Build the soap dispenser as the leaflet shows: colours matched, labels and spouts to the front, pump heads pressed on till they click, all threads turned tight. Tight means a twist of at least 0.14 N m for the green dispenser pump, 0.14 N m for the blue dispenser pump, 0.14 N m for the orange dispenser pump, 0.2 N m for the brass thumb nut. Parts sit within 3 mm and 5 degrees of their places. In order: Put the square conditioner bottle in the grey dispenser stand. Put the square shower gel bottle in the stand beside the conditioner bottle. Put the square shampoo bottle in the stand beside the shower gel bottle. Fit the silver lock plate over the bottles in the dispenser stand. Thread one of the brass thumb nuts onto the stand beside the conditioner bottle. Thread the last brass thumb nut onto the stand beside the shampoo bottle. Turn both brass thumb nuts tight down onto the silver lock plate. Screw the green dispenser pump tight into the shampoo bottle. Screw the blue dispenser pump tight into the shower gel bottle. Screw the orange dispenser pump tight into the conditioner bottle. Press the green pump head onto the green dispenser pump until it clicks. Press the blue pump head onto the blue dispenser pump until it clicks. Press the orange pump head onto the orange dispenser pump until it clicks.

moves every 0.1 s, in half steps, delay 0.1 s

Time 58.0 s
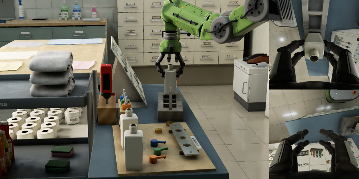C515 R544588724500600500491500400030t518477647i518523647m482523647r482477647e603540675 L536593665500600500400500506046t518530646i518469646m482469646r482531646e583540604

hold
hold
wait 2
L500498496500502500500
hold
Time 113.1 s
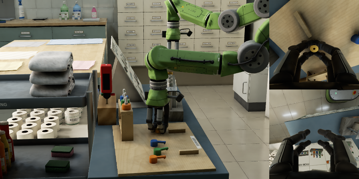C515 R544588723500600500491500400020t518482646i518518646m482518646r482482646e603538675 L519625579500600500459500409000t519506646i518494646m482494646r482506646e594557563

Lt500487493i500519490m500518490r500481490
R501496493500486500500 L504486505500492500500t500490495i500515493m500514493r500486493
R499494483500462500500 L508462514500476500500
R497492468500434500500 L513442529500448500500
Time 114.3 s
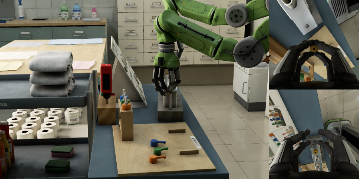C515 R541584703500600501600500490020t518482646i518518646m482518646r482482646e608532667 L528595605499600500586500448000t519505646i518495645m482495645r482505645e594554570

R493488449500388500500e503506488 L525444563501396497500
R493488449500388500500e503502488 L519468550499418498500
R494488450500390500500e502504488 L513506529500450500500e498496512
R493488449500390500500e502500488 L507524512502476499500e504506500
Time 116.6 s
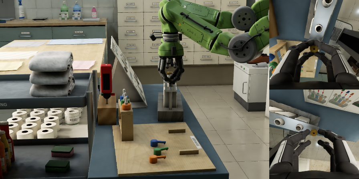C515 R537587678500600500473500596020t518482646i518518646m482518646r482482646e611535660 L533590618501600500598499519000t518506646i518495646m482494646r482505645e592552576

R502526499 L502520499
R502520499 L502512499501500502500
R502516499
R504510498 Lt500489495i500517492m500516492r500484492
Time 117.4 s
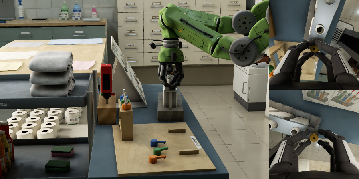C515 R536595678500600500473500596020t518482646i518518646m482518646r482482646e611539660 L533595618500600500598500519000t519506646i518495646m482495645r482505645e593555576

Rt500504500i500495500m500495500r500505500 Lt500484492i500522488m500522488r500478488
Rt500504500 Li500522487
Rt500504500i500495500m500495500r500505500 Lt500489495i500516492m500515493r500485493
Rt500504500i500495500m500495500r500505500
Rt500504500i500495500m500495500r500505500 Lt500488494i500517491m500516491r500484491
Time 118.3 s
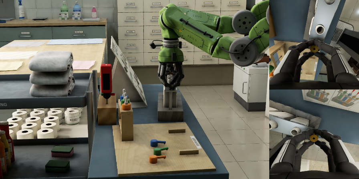C515 R537595678500600500473500596001t518491646i518508647m482508647r482492647e611539660 L533595618500600500598500519000t519506646i518495646m482495645r482505645e593555576

Rt500506497i500490495m500490495r500511495 Lt500488494i500517491m500516492r500484492
Rt500513493i500480489m500480489r500520489 Lt500486493i500520490m500519490r500481490
R502498499500508500500t500518490i500473484m500473484r500527484 L502500499500508500500t499485492i500522488m500521488r500479488
R502498499500546500500t500515492i500478487m500474485r500526485 L502500499500546500500t499484491i500523487m500522487r500478487
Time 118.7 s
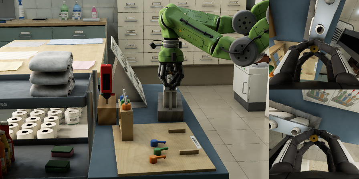C515 R536595678500600500473500596000t519496645i518503645m482505646r482494647e611539660 L533595618500600500598500519000t519506646i518495646m482495646r482505646e593555576

R502498499500588500500t500513494i500481490m500481490r500520489 L502500499500588500500
R502498499500610500500t499511495i500484492m500483491r500518491 L502500499500608500500m500522488
R501498497500614500500t499513493i500482490m500480489r500521489 L502500499500612500500r500478488
R502498499501616502500t499515492i500480488m500478487r500522487 L502500499500614500500
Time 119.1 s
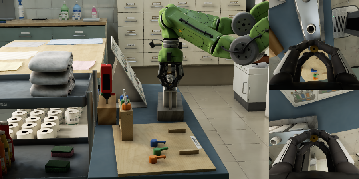C515 R537595678500600500526500597000t519495646i518502645m482503646r482497646e611541660 L533595618500600500595500468000t518505646i518495646m482495645r482505645e593553575

R502498499501616502500t499516491i500478487m500477486r500524486 L502500499501614502500
R502498499500614500500 L502500499501612502500
R500498500500616500500 L501500497500612500500e502482499
R500498500500616500500t500517491 L502500499500612500500
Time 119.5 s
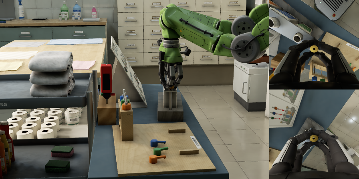C515 R537595678500600500589500546000t519494646i518502645m482503646r482497646e611545660 L533595618500600500540501408000t518505646i518495646m482495645r482505645e594551575

R500498500500616500500 L502500499500614500500
R500498500500616500500 L502500499498614501500
R500498500500616500500 L501500497498612501500
R500498500502614499500 L502500499500612500500
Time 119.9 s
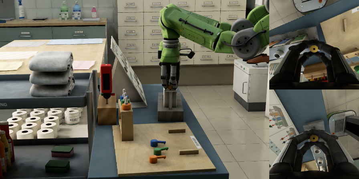C515 R537595678500600500593500464000t519495646i518501645m482504646r482497646e610548660 L533595618500600500460500408000t518505646i518495646m482495645r482505645e594548575

R501498502502614499500 L502500499500614500500
R501498502500616500500 L501500497500614500500
R501498502500616500500i500479488m500476487r500523486 L502500499500612500500
R503498501500616500500 L502500499501612502500
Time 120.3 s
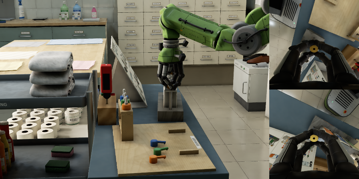C515 R537595678500600500536500407000t519494647i518502645m482504646r482497646e609551661 L533595618500600500406500467000t518505646i518495646m482495645r482505645e595545574

R503498501500614500500t499516491i500480488m500476487r500522487 L502500499501612502500
R502498499500614500500t499515492i500480489m500477488r500520488 L502500499500612500500e502480499
R502498499500616500500m500477487 L502500499500614500500
R503498501500616500500t500515492 L502500499500614500500
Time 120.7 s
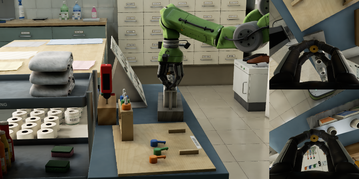C515 R536595678500600500454500411000t519495646i518502645m482505647r482498646e608554661 L533595618500600500411500546000t518505646i518495646m482495645r482505645e595542574

R503498501500616500500i500481489 L502500499500614500500
R502498499500614500500m500477487e496500502 L502500499500612500500e498494501
R502498499500614500500 L502500499501612502500
R502498499500616500500i500480488m500477487r500521488 L502500499501612502500
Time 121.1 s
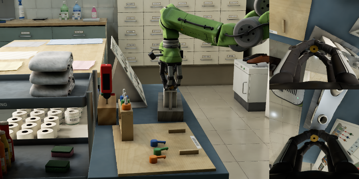C515 R537595678500600500403500475000t519495646i518502646m482505647r482497646e608556661 L533595618500600500474500596000t518505646i518495646m482495645r482505645e595539574

R502498499500616500500m500476486r500522487 L502500499500614500500
R503498501500616500500t499515492i500479488 L502500499500614500500
R503498501500616500500 L502500499500612500500e500470500
R502498499500614500500 L502500499500612500500
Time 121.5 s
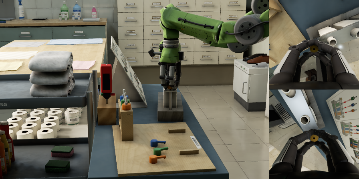C515 R537595678500600500417500556000t519495646i518502645m482505647r482497646e607558661 L533595618500600500553500585000t518505646i518495646m482495645r482505645e596536574

R502498499500606500500 L502500499500606500500
R503498501500568500500i500480488r500521488 L502500499500568500500
R502498499500528500500 L502500499500526500500
R502498499
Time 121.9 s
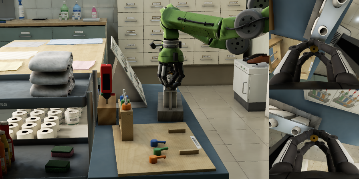C515 R537595678501600500473500596000t519494647i518501646m482505647r482498646e606560661 L533595618500600500595500531000t518505646i518495646m482495645r482505645e596532574

hold
Rt500514493i500483491m500480489r500518490 Lt500485492
Rt500508495i500490494m500487492r500511493 Lt500490494i500515491m500515492r500485492
Rt500498499i500503499m500500498r500498499 Lt500501499i500501498m500501498r500499498
Rt500491500i500513501m500509500r500489501 Lt500509501i500491501m500491501r500508501
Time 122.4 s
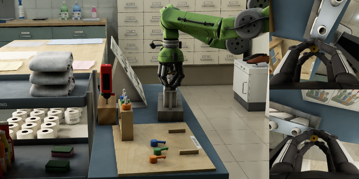C515 R537595678501600500475500597000t519495646i518501645m482505646r482497646e606560661 L533595618500600500595500530000t519506646i518495646m482495645r482506646e596532574

Rt500490501i500515502m500510501r500488501 Lt500509501i500490501m500491501r500509501
Rt500492501i500515502m500511501r500488501 Lm500492502
Rt500497501i500507501m500505501r500492501 Lm500496501
Ri500501500r500498500
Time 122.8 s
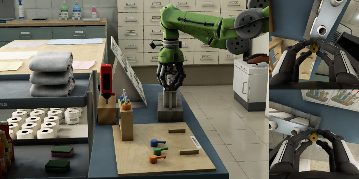C515 R537595678501600500475500597016t519485647i518516646m482515646r482485646e606560661 L533595618500600500595500530013t519515647i518486646m482486647r482514646e596532574

R502498499501492502500t500501500 L501498497500492500500
R502496499501452502500i500498500m500499500 L501496497500454500500
R502494499500410500500r500501500 L502494499500412500500
R503496497499388498500 L502494499501392502500
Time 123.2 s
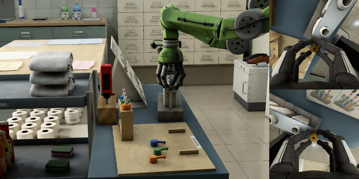C515 R536594679500600500453500588015t519485647i518516646m482515647r482484646e607559661 L532595618500600500586500550014t519515647i518485646m482485647r482515646e596532574

R502496499500384500500 L502496499501388502500
R502498499500384500500 L502498499500386500500
R502498499500384500500 L502498499500386500500
R501498497500384500500 L502500499500386500500
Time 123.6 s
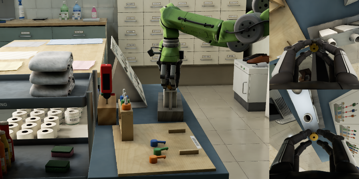C515 R537594678501600500403501524014t519485647i518515646m482515647r482485646e607557661 L533594618500600500522500597015t519515647i518485646m482485647r482515646e596536574

R502498499500382500500 L502498499500386500500
R502498499500382500500 L502498499500386500500
R502498499500384500500 L501498497500386500500
R502498499500384500500 L502498499500386500500
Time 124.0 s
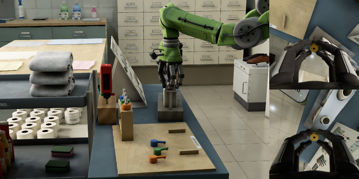C515 R536594678500600500418500443014t519485647i518515646m482515647r482485646e608555661 L533594618500600500443500582015t519515647i518485646m482485647r482515646e595539574

R504500498500384500500 L502498499500388500500
R503500497500384500500 L502500499500386500500
R501498497500384500500 L502498499500386500500
R502498499500384500500 L501498497500386500500
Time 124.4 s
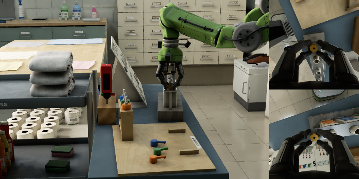C515 R537594678500600500489500401014t519485647i518515646m482515647r482485646e609552661 L533594618500600500401500513015t519515647i518485646m482485647r482515646e595543574

R502498499500384500500 L501500497500388500500
R502498499501384502500 L502500499500388500500
R502498499501384502500 L502498499500386500500
R502498499500384500500 L502498499500386500500
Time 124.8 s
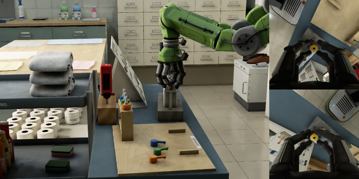C515 R536594678500600500567500426014t519485647i518515646m482515647r482485646e610549660 L533594618500600500423500436015t519515647i518485646m482485647r482515646e595546574

R502498499500384500500 L504500498500386500500e498506501
R502498499500384500500 L502498499500386500500
R502500499500384500500 L502498499500386500500
R503500497500384500500 L501500497500386500500
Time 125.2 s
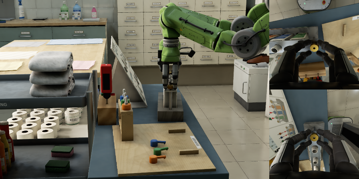C515 R536594679500600500600500502014t519485647i518515646m482515647r482485646e610545660 L533594618500600500496500400015t519515647i518485646m482485647r482515646e594548575

R502498499500384500500 L502500499500388500500
R502498499501384502500 L502498499500388500500
R502498499501384502500 L504498498500386500500
R501498497500384500500 L501498497500386500500
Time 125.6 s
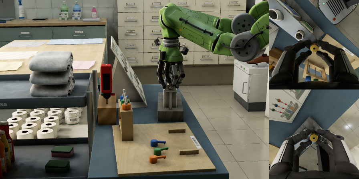C515 R537594678500600500565500576014t519485647i518515646m482515647r482485646e611542660 L533594618500600500571500429015t519515647i518485646m482485647r482515646e594551575

R504498498500384500500 L501498497500388500500
R502502499500384500500 L501502497501388502500
R502504499500392500500 L502504499501394502500
R502502499500430500500 L502502499500432500500
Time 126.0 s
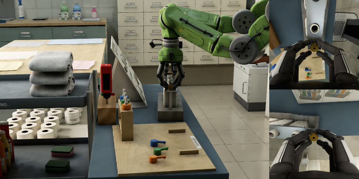C515 R537594678500600500486500599014t519485647i518515646m482515647r482485646e611538660 L533595618500600500600500504015t519515647i518485646m482485647r482515646e593553575

L502498499500474500500
R502500499500496500500
R501498497
Rt500503500i500498500m500497500r500502500 Lt500497500i500502500m500503500r500498500
Rt500505500i500495500m500494500r500504500 Lt500495500i500505500m500505500r500495500
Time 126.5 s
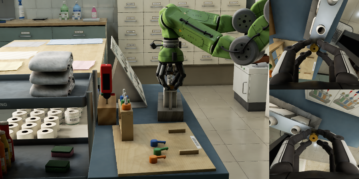C515 R536595678500600500466500594014t519485647i518515646m482515647r482485646e611537660 L533595618500600500597500524015t519515647i518485646m482485647r482515646e593554576

Rt500505500r500504500 Lt500495500m500506500
Rt500505500i500495500m500494500r500504500 Lt500495500i500505500m500506500r500495500
Rt500505500i500495500m500494500r500504500 Lt500495500i500505500m500506500r500495500
Rt500505500i500495500r500504500 Lt500495500i500505500m500505500r500495500
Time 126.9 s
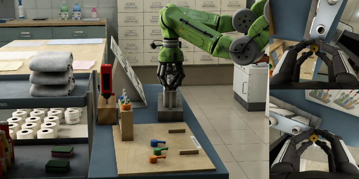C515 R536595678500600500466500594003t519491647i518510647m482509647r482489646e611537660 L533595618500600500597500524004t519509647i518489646m482491647r482510646e593554576

Ri500495500r500505500 Li500505500m500501499r500495500
Rr500505500 Lt500495498i500506498m500508497r500493498
Rt499506497i500493496m500492496r500506497 Lt500488494i500516492m500518491r500484492
Rt499511495i500486493m500485493r500512494 Lt500482490i500524486m500527485r500476486
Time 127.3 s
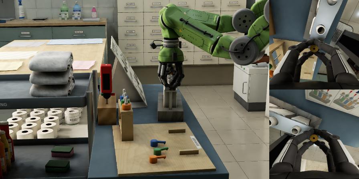C515 R536595678500600500466500594000t519494648i518507648m482507648r482492647e611537660 L533595618500600500597500524000t519506647i518493647m482493647r482506647e593554576

Rt500516492i500478488m500477488r500520489 Li500524486m500526485r500476486
Rt500519490i500474486m500474485r500524487 Lr500476486
R502498499500508500500t500517490i500475486m500478487r500520488 L502498499500506500500
R502498499500546500500t499513493i500482490m500482489r500516491 L502498499500544500500
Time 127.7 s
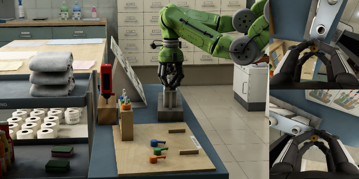C515 R537595678500600500466500594000t519497646i518504646m482502646r482496645e611537660 L533595618500600500597500524000t519504646i518494646m482495646r482506646e593554575

R502498499500590500500 L502498499500588500500
R502498499500612500500t499516492i500479488m500478487r500519490 L502498499502610499500
R502498499500616500500t499517491i500477487m500477487r500520489 L502498499502614499500
R502498499501614502500t499516491i500478487m500478487r500519489 L502498499500614500500
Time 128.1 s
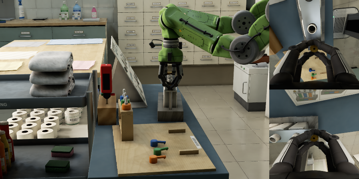C515 R537595678500600500519500598000t519496646i518504646m482503646r482496645e611540660 L533595618500600500596500472000t519504646i518494646m482496646r482506646e593553575

R502498499501616502500t499513493i500483491m500482490r500515492 L502498499500614500500
R502498499500616500500 L502498499500612500500
R500498500500616500500t500515492i500481489m500480488r500516491 L502498499500612500500
R500498500500616500500t500516491i500480488m500479487r500518490 L502498499501614502500
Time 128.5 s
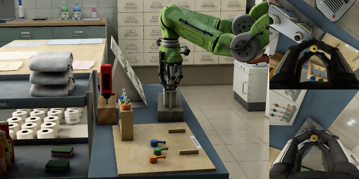C515 R537595678500600500586500551000t519495647i518504646m482503646r482496645e611543660 L533595618500600500544500410000t519504646i518494646m482495646r482506646e593551575

R502498499500616500500i500480489 L502498499500614500500
R500498500500616500500t499516491i500479488m500477487r500519490 L501498497500614500500
R500498500500616500500t499517491i500478487m500476486r500520489 L502498499500612500500
R502498499500616500500 L501498497500614500500
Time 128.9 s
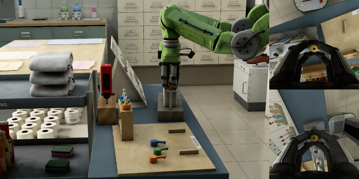C515 R537595678500600500595500470000t519496646i518504646m482504647r482497644e610547660 L533595618500600500464500407000t519504646i518494646m482495646r482506646e594549575

R502498499500616500500r500519489 L502498499500614500500
R503498501500616500500t500515492i500480489m500478487r500517491 L501498497500614500500
R503498501500616500500 L501498497501614502500
R502498499499616498500i500481490m500478487r500516492 L502498499501612502500
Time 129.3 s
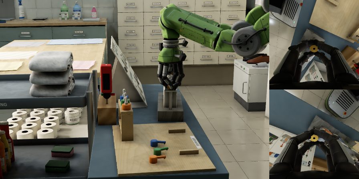C515 R537595678499600500540500409000t519496647i518504645m482505647r482497644e610550660 L533595618501600500407500464000t519504646i518494646m482495646r482506646e594546574

R502498499499616498500 L502498499500612500500
R502498499500616500500 L502498499500614500500
R502498499500616500500 L501498497500614500500
R502498499500614500500t499514493m500479488r500515492 L501498497501614502500
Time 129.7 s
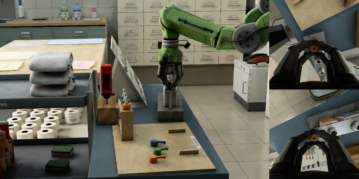C515 R537595678500600500458500409000t519497646i518504646m482505647r482498644e609553661 L533595618501600500410501544000t519504646i518494646m482495646r482506646e595544574

R502498499500616500500 L502498499501614502500
R502498499500616500500t499513493i500481490r500515492 L502498499500612500500
R502498499500616500500i500483491m500480489r500513493 L500498500500612500500
R502498499500616500500t499513493 L502498499500614500500
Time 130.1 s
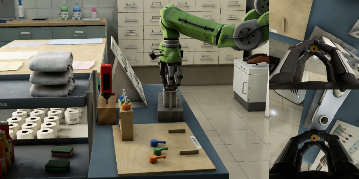C515 R537595678500600500404500471000t519496647i518504646m482505647r482498644e608556661 L533595618500600500471500596000t519504646i518494646m482495646r482506646e595541574

R502498499500616500500i500482490m500479489 L502498499500614500500
R502498499500616500500t499514492m500479488r500515492 L502498499500614500500
R502498499500616500500i500481489 L502498499500614500500
R502498499500616500500t500515492i500480489m500477487r500516491 L502498499502614499500e502464499
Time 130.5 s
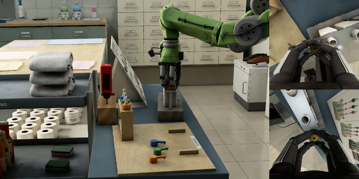C515 R537595678500600500415500552000t519496647i518504646m482505647r482497644e607558661 L533595618500600499551500586000t519504646i518494646m482496646r482506646e595538574

R502498499500608500500t500517491i500478488m500476486r500518490 L502498499502606499500
R502498499500568500500i500478487m500475485r500519489 L502498499501566502500
Ri500479488m500476486r500518490 L502498499501526502500
R502498499500504500500t499516491i500480488m500478487r500516491
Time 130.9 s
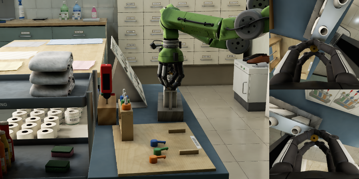C515 R537595678500600499469501595000t519496647i518504646m482504647r482497644e606559661 L533595618500600500594500533000t519504646i518494646m482496646r482506646e596532574

Rt499513494i500484492m500481490r500513494
Rt499514493i500483491m500480489r500514493
hold
Rt499511494i500486492m500483491r500511494
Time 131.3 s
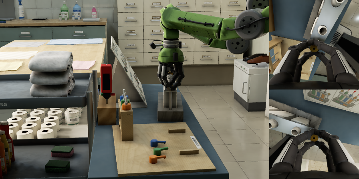C515 R536595678500600499471501596000t519496647i518504646m482504647r482497645e606559661 L533595618500600500595500531000t519504646i518494646m482496646r482506646e596532573

Rt499512494i500485492r500512494 L503496501
Rt500514492i500482490m500480489r500515492
Rt500513493i500484491m500481489r500514493
Ri500483491
Rt499512494i500484492m500482490r500513494
Rt499510495i500486493m500485492r500511495 Lt499486493i500521488m500522488r500479488
Rt499502497i500496497m500495496r500502498 Lt499496496i500510494m500510494r500490494
Rt500493499i500507500m500506499r500492501 Lt499507500i500496499m500495499r500504499
Rt500490500i500511501m500511500r500488502 Lt500510500i500491500m500490500r500509500
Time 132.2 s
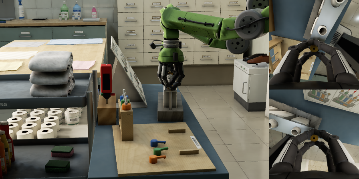C515 R536595678501600499471501596000t519496645i518503645m482504646r482496644e606559661 L533595618500600500595500532000t519505646i518494646m482495646r482506646e596532573

Rt500489502i500513502m500512501r500488503 Lt500508501
Ri500510502r500490502 Lt500505501i500494501m500492501r500507501
Rt500498501i500503501m500503501r500497501 Li500498501m500497501r500503501
R502498499 L501500497m500499500r500501500
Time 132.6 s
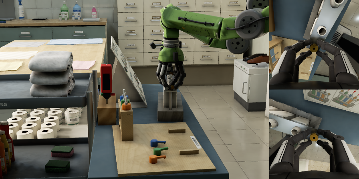C515 R537595678500600499471501596016t519484647i518516647m482516646r482484647e606559661 L533594618500600500595500531013t519515646i518485646m482485647r482515647e596532573

R502496499501476502500t500501500i500498500m500499500r500501500 L501498497500476500500
R502494499501430502500 L501494497500432500500
R502494499500398500500r500501500 L502494499500400500500
R502496499500386500500 L504496498500388500500
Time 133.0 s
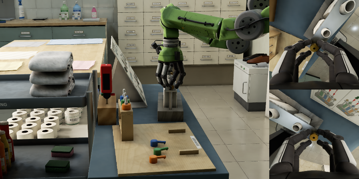C515 R536594678500600500442500581014t519485647i518515647m482515647r482484647e607559661 L533594618500600500580500560014t518515647i518485647m482485647r482515646e596533574

R502498499500384500500 L502498499500386500500
R502498499500384500500 L502500499500386500500
R501498497500384500500 L502500499500386500500
R502498499500386500500 L502498499500388500500
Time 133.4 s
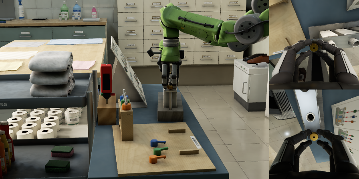C515 R537594678501600500401501511014t519485647i518515647m482515647r482485647e607557661 L533594618500600500510500599014t518515647i518485647m482485646r482515646e596536574

R504498498500384500500 L502498499500388500500
R502498499501384502500 L503500497500388500500
R501498497501386502500 L501498497500388500500
R501498497500386500500 L502498499500386500500
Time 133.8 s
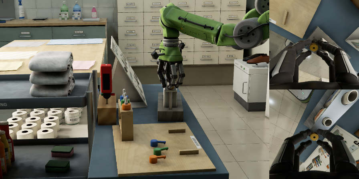C515 R537594678500600500426500433014t519485647i518515647m482515647r482485647e608555661 L533594618500600500434500575014t518515647i518485647m482485646r482515646e595540574

R502498499500384500500 L502500499500386500500
R502500499500384500500 L502500499500388500500
R504500498500384500500 L502500499500386500500
R502498499501384502500 L502498499500386500500
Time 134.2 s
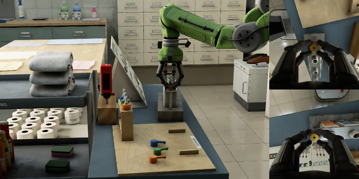C515 R536594678500600500501500400014t519485647i518515647m482515647r482485647e609552661 L533594618500600500400500503014t518515647i518485647m482485646r482515646e595543574

R502498499501386502500 L504498498500388500500
R502498499500384500500 L501498497500386500500
R504498498500384500500 L501500497500388500500
R502498499500384500500 L502500499500386500500
